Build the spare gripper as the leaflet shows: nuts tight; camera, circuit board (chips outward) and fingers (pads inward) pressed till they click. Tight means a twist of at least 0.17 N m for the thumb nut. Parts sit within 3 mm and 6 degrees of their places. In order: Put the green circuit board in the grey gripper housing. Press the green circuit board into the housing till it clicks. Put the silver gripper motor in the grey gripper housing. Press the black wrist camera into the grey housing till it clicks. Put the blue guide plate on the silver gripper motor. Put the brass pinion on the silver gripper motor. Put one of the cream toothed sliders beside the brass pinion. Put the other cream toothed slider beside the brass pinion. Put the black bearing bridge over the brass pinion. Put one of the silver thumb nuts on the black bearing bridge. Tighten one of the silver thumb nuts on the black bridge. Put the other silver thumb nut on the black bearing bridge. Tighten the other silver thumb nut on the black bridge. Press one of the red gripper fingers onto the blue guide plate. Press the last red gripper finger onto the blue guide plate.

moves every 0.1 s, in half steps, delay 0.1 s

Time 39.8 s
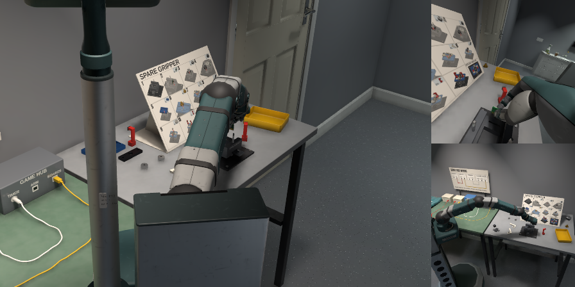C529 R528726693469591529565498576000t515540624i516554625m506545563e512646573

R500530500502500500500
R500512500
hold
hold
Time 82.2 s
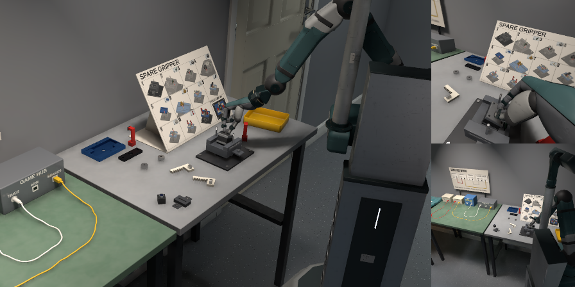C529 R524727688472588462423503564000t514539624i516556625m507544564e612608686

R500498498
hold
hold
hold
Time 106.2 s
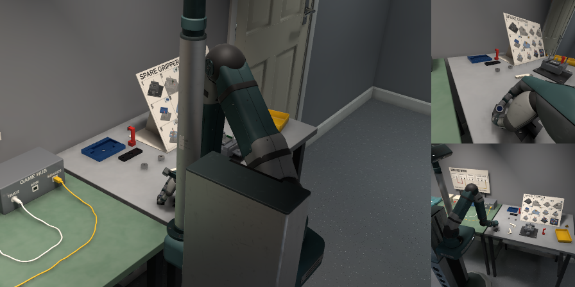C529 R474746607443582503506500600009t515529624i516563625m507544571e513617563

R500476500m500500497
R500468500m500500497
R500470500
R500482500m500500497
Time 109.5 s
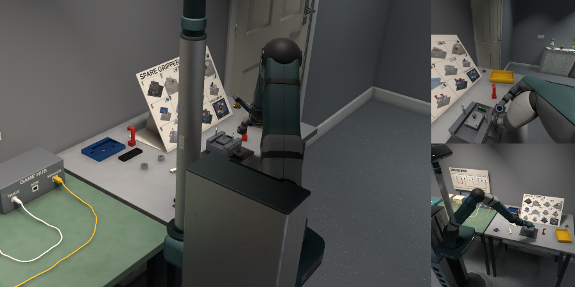C529 R537717675452579538562500578009t517530624i516563625m507545563e547614570

hold
hold
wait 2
R498516502
R497532504500498498500t500514496
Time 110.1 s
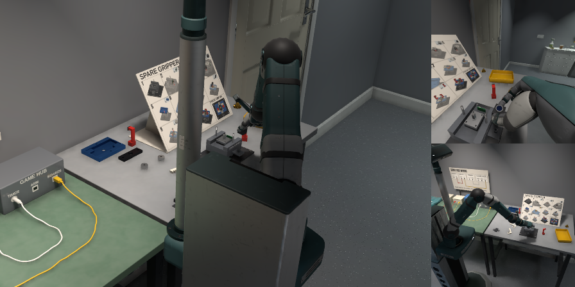C529 R538717675452579538562500578009t517530624i516563625m507545563e547614570

R495544503501496496500
R495544503501496496500
R495544503501496496500
R497542504
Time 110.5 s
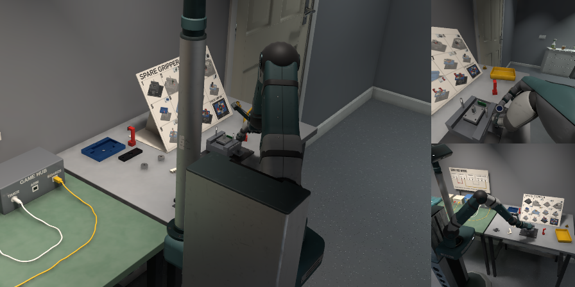C529 R537725676453580537561499580009t516530624i516563625m507545563e547618574

R498536502500498498500
R500528500
R500524500
R502520500
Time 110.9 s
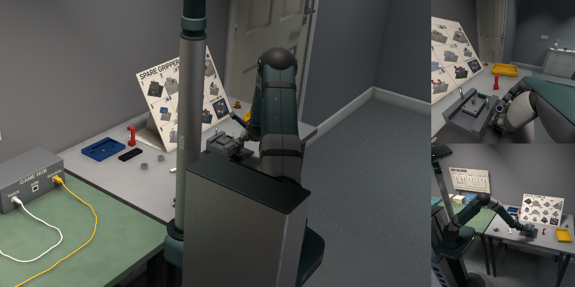C529 R536733676454581536559498581009t516530624i516563625m507545563e547623578

R500512500
hold
hold
hold
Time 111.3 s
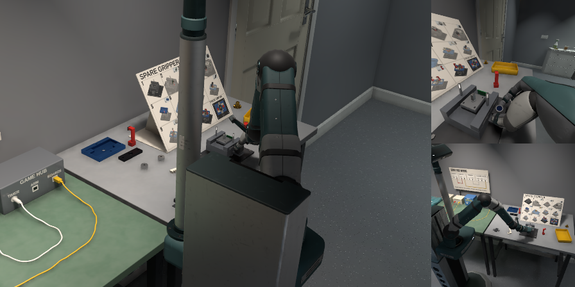C529 R536736676454581536559498581009t516530624i516563625m507545563e546625580

R500508500
R500516500
hold
R500506500
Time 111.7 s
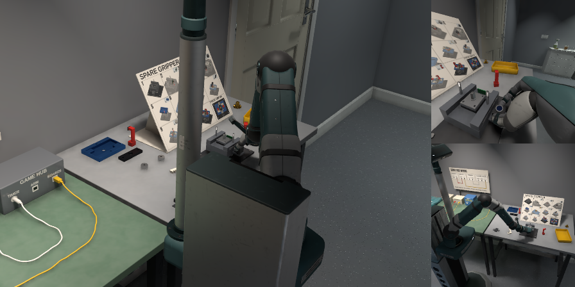C529 R536737676454581536559498581009t516529624i516563625m507545563e546626580

hold
R500506500500500500500
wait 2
R500502500
R500500500t500511497i501489497
Rt500504499i500496499
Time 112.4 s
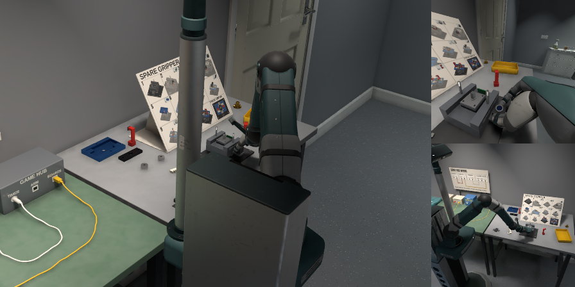C529 R536737676454581537559497581009t516530624i516563625m507545563e546626581

R500500500t500499500i500501500
Rt500497500i500503500
Rt500495500i500505500
Rt500493500i500507500m500499505
Rm500499506
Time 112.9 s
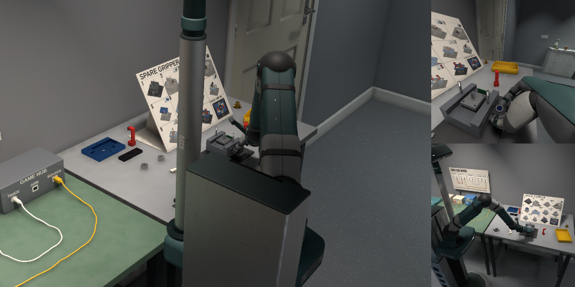C529 R536737676454581536559498581014t516526624i516566625m507545563e546626580

Rt499497500m499500506
Rm499500506
Rt499500500m499500505
R502496500m500499504
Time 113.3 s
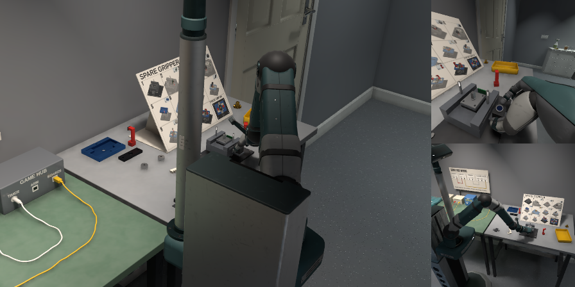C529 R536737676454581536559497581022t515521624i516572625m506544570e546626580

R502484500m500500502
R500472500
R500466500m500500501
R500468500
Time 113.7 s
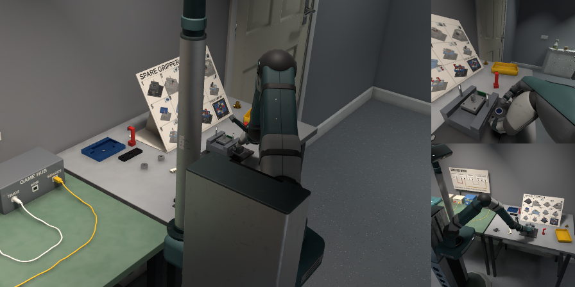C529 R536734676454581537559497581022t515521624i516572625m506543573e547624579

R500478500
hold
hold
hold
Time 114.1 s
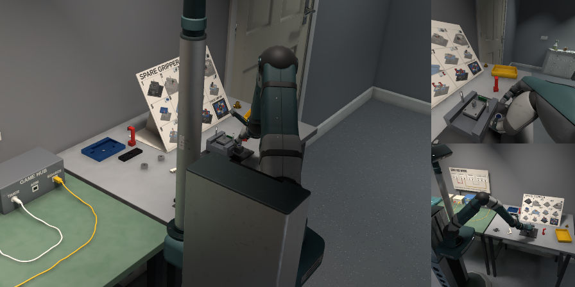C529 R536730676454581537559497581021t515521624i516572625m506543574e547621577

R489478490500498500500
R477458478500496500500
R469458467500494500500
R461474462500494500500
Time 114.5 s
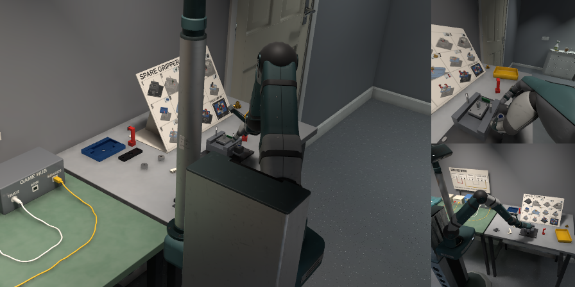C529 R533724673453581536558497582021t515521624i516572625m506543574e546618574

R459484461500492500500
R457484461500492500500
R456484459498492500500
R456486459498492500500
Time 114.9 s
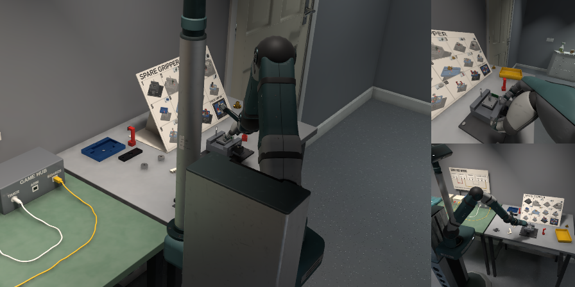C529 R525720665451581533553497585021t515521624i516572625m506543574e543612568

R456486459498492500500
R456486459500492502500
R454484458500490500500
R454484458500490500500
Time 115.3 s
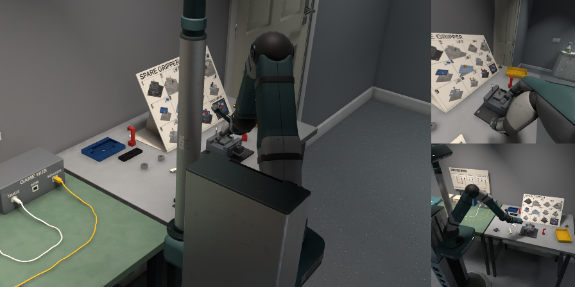C529 R517717656449581530548498588021t515521624i516572625m506543574e540608562

R454486458498490500500
R456486459498490502500
R456486459500490500500
R456486457500490500500
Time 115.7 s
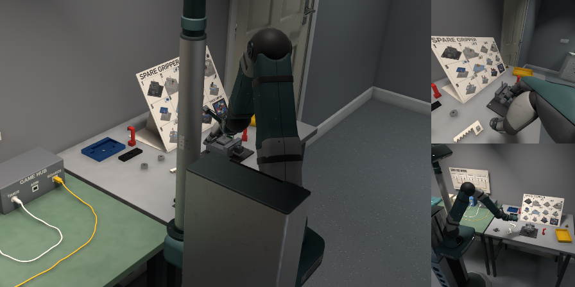C529 R508714648447581526542498591021t515521624i516572625m506543574e538604556

R454486457498490500500
R454486458498490502500
R454490458500488500500
R454494457500488500500
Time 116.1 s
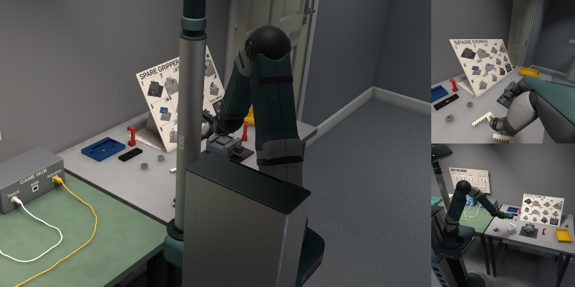C529 R499712639445581521535499594021t515521624i516572625m506543574e536601550

R454496457500488500500
R454496457498488502500
R452496458498488500500
R454500457500488500500
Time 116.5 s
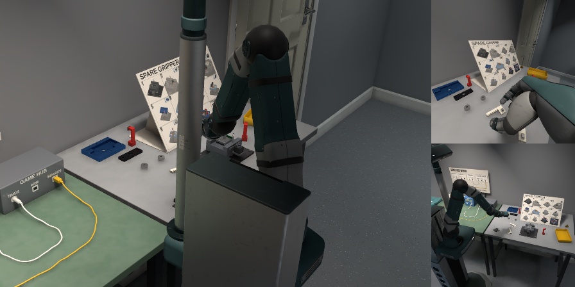C529 R490711630444581516527499596021t515521624i516572625m506543574e534599545

R454500457500488500500
R452500456500488500500
R452500456498486500500
R454500457500486500500
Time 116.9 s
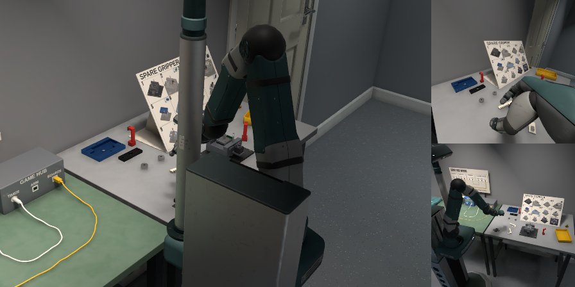C529 R482711622443581512519499598021t515521624i516572625m506543574e532598542

R454500457500486502500
R450500454498486502500
R438500442498482500500
R428500430500478500500
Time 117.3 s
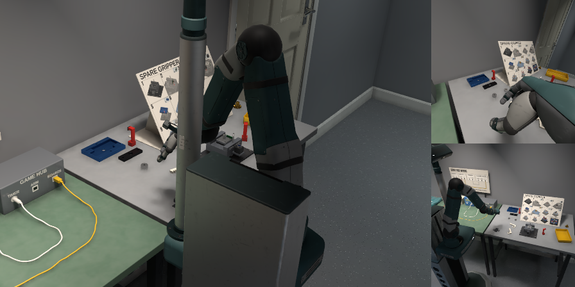C529 R471711611442581505508500600021t515521624i516572625m506543574e530597539

R429500433500478500500
R440500442498482500500
R463500464
R484498485500496502500
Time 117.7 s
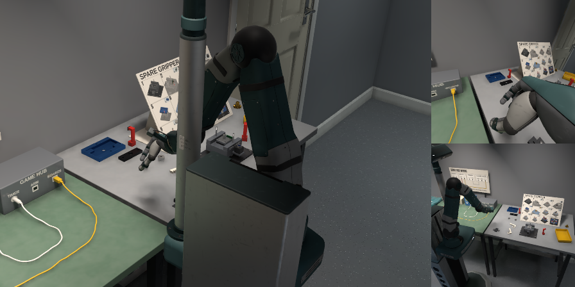C529 R459711599442581496494500600021t515521624i516572625m506543574e527597536

R495498495
hold
hold
hold
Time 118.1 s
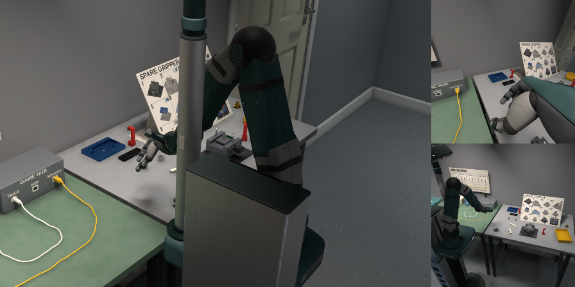C529 R458711598441581496493500600021t515521624i516572625m506543574e527597535

R500502500
hold
hold
hold
B501500500
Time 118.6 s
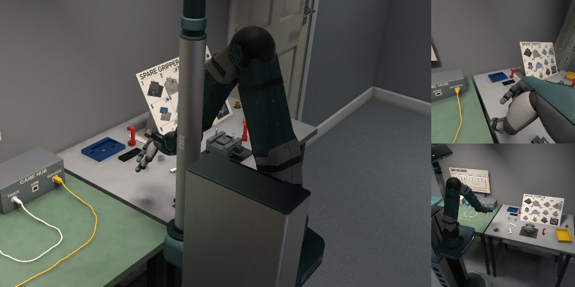C529 R458711598441581496493500600021t515521624i516572625m506543574e526597535

B510500500
R500500500 B525500500
B540500500
B546500500
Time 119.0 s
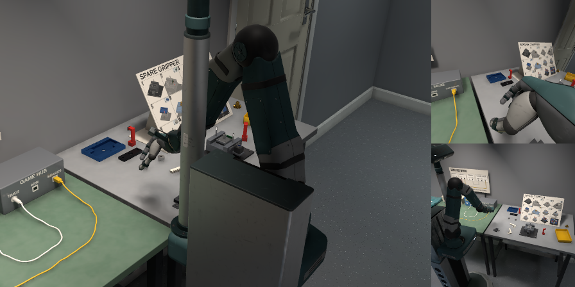C529 R461711603441581496493500600021t515521624i516572625m506543574e529597539

B543500500
B531500500
B515500501
B511500507
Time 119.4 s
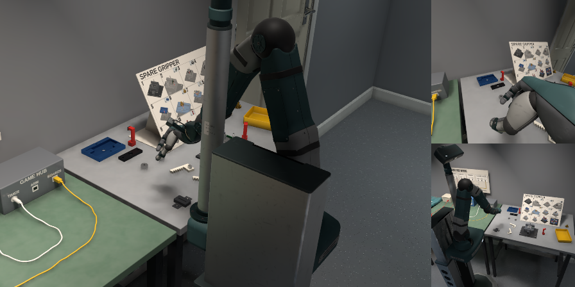C529 R471711616441581496493500600021t515521624i516572625m506543574e539597553

B520500519
R502500502 B535501532
B547502543
R500500500 B557503551
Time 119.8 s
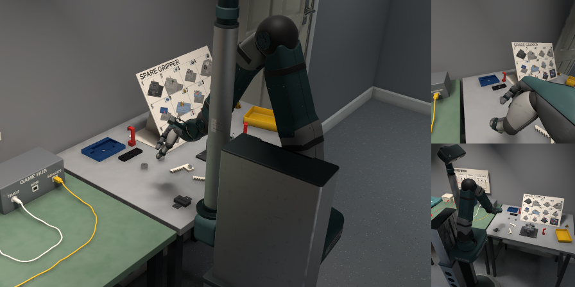C529 R470711619442581492486500599021t515521624i516572625m506543574e542597559

B562503556
B564503557
R500500500 B562503555
B556503550
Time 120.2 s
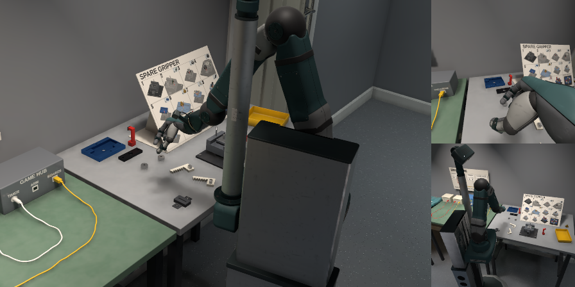C529 R468711626444581483471500596021t515521624i516572625m506543574e549597578

B546502541
B535501530
R500500500 B521501518
B511501507
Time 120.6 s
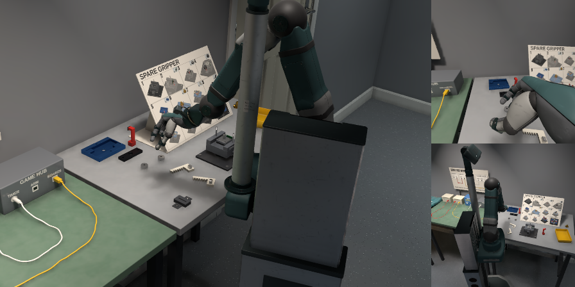C529 R466711631446581476460500592021t515521624i516572625m506543574e552597594

B514500500
B528500499
B543500499
B551500499
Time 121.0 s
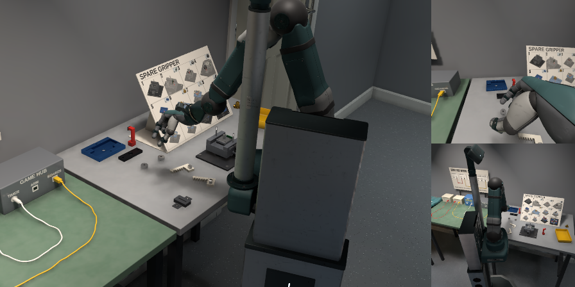C529 R468711639446581476460500591021t515521624i516572625m506543574e553597601

B549500498
B539500499
B523500499
hold
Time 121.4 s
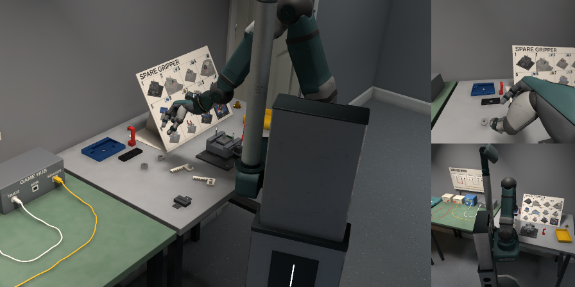C529 R474711657446581476460500592021t515521624i516572625m506543574e559597620

hold
R500498498
hold
hold
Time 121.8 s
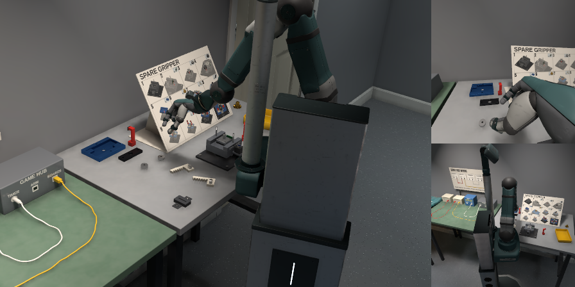C529 R474711658446581476460500592021t515521624i516572625m506543574e559597622

hold
R487482504503496496500t500496500i499504500
R472466514505492493500t500493500i499506500
R443468526508488489500t500485500i499515500
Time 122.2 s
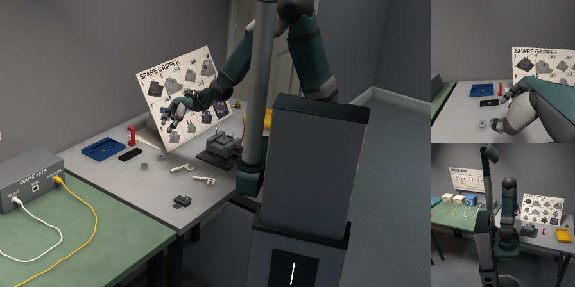C529 R472709658448582476458500591024t515520624i515574625m506543574e560597621

R418484536512484486500t500495500i500505500
R404496544513480484500t500487500i500513500
R402502546513480484500t500496500i500504500
R405508542515478484500t500484500i500515500
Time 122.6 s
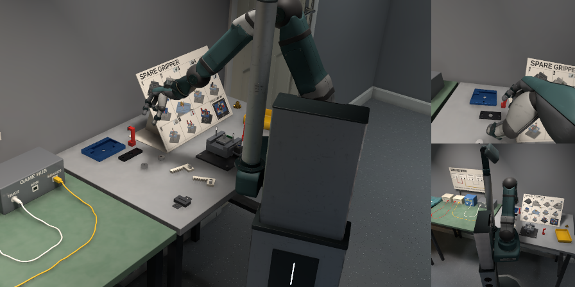C529 R456706666460589477448498585043t515508624i515587626m506543574e553600624

R408520543515478484500t500493500i500507500
R410536543513478484500t501485499i501514498
R415546542513478484500t501490499i501510498
R417552538512478486500t500491498
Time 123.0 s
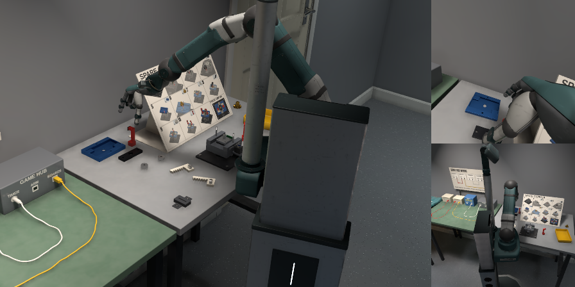C529 R437712675475595481434498575064t515493624i515601625m506543574e538611631

R418556536512478488500t500497499
R422562535512480488500
R432568532510482489500
R454574521507488493500
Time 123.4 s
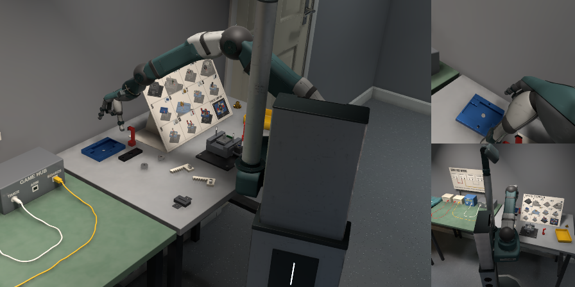C529 R421724682488598486423500564071t515488623i516605624m506543574e524629638

R476576510505492497500
R491568505
R500554502
R502530500
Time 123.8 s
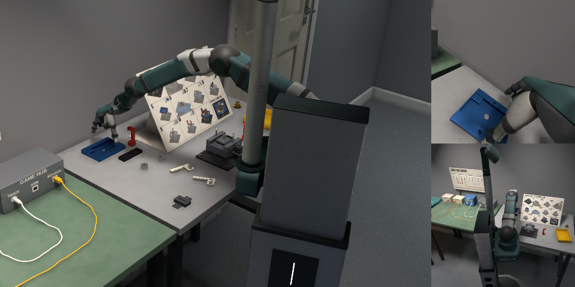C529 R416738684492599488420501560071t515488623i516605624m506543574e516645641

hold
R500500500
R500500500
hold
hold
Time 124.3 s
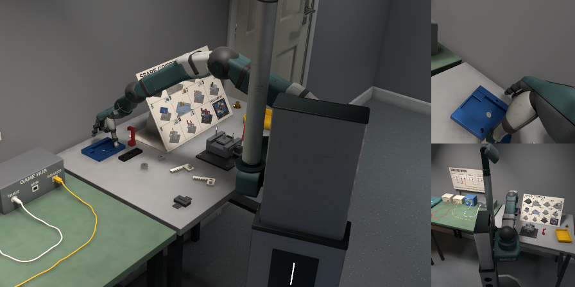C529 R416741684491599488420500561071t515488623i516605624m506543574e515647642

hold
hold
hold
R502500502
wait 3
R499516492500500502500
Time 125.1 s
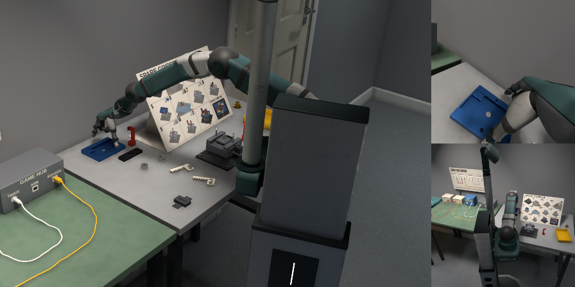C529 R416741685491599488421500561071t515488623i516605624m506543574e516647642

R498532486
R498538486
R497530491
R497516495
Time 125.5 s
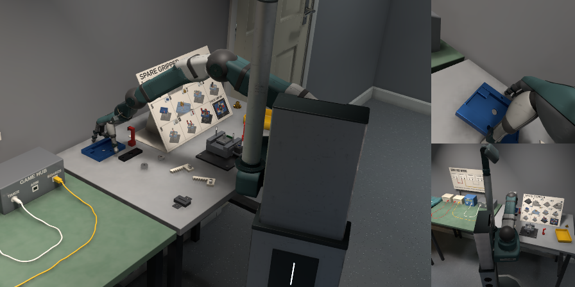C529 R416746682491599488420500561071t515488623i516605624m506543574e514649642

hold
R500500500500500500500
Rt500507501i500495501
hold
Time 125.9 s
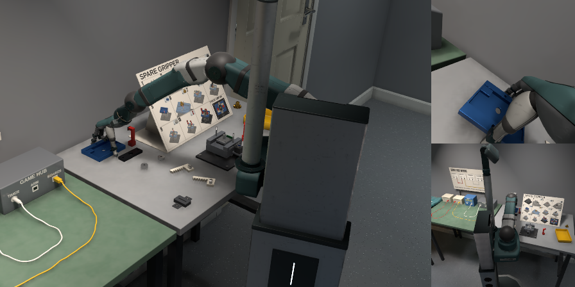C529 R416748682490599488420500561071t515488623i516605624m506543574e514651642

Rt500507501
Rt500504502
Rt500508503i500496501m500500498
Rt500510504i500493502m500500497
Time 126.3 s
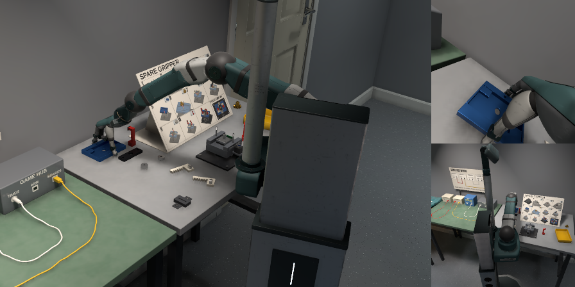C529 R416748682490599488420500561066t515491624i516600625m506543574e514651642

Rt500509502m500500497
Rm500500497
Rm500500497
hold
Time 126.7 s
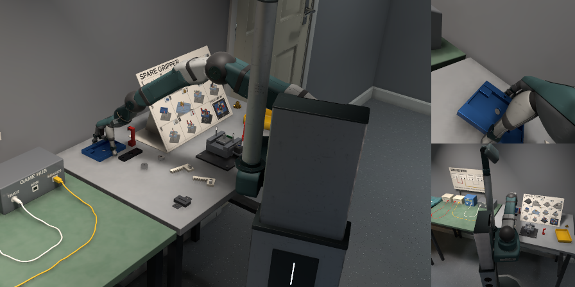C529 R416748682490599488420500561065t515492624i516600626m506543570e514651642

Rm500500497
hold
Rt500507502m500500497
hold
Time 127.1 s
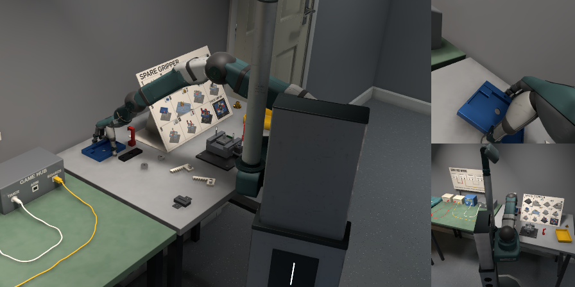C529 R416748682490599488420500561063t515493625i516600626m506543567e514651642

R500500498507490495500m500500497
R498500498513480492500
R497502495516474490500
R497502495518472491500t498507502m500501499
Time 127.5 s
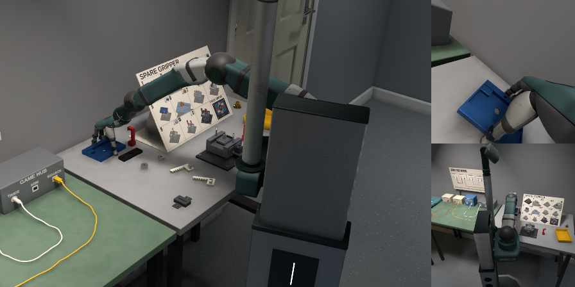C529 R416748682495600493415499553064t516492625i515600626m506543564e514651641

R497502495518472491500
R499502496518472491500
R499502496517472493500
R499502494519472495500
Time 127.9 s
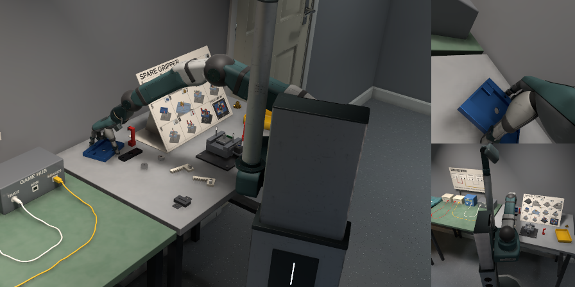C529 R415748682502600505406500535065t516492624i515600626m506544563e513652641

R499502494519474495500
R499502494517476495500t499506501i501495501
R501502496512484498500t499502500i500498500
R500498498t500499500i500501500
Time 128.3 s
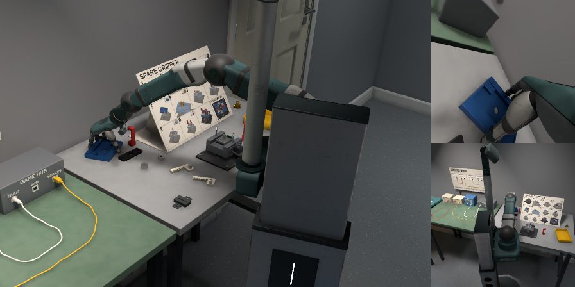C529 R415748682503598518402499518065t516492624i515599626m506544563e513652640

R500488498t500497499i500504499
R500476498
R500468498
R500468500t500499500i500502499m500499504
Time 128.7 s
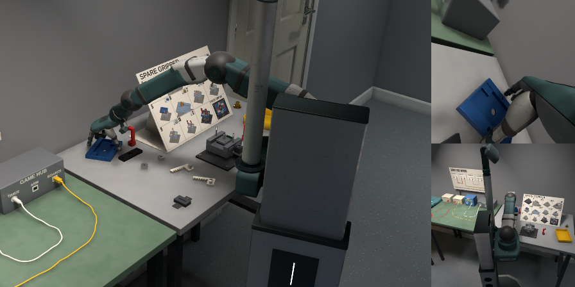C529 R415745682502598520401499516069t516489623i515602625m506544563e513650639

R500480500t500499500i501502499m500499507
Rm500499507
R502500500500500498500m500500506
Ri500505499m500500504
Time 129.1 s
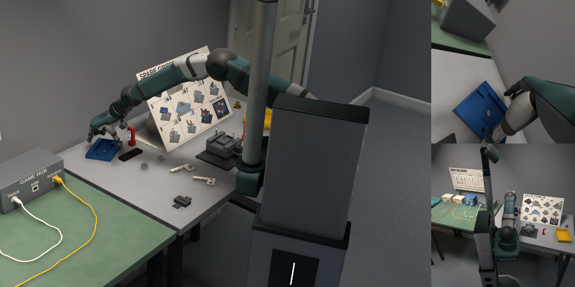C529 R415742682502598519401499516069t516488623i516601625m506543570e514647639

Rm500500503
R500500500500500500500
hold
hold
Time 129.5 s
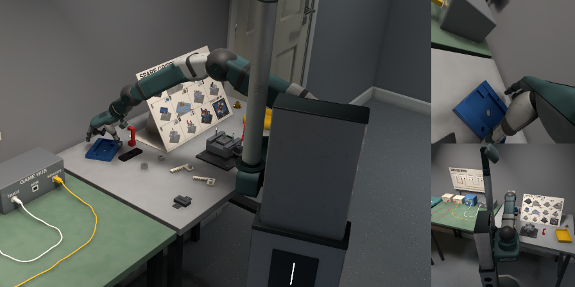C529 R415742682503598519401500516071t516488623i516605624m506543574e514647639

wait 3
Ri501500500m500500505
Ri502500501m499503521
Ri504501500m498524542
Ri505500501m498555545
Rm499553529
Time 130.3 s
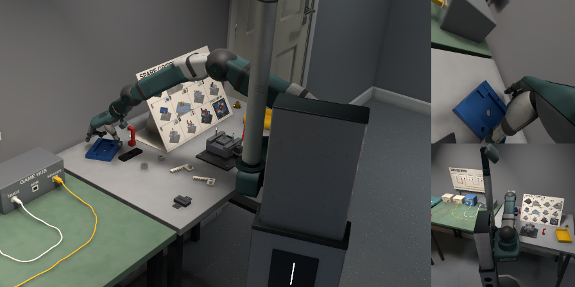C529 R415742682503598519401500516072t516488623i517606624m506543587e514647639

Rm500539510
Rm500519500
Ri500501500
R500502498
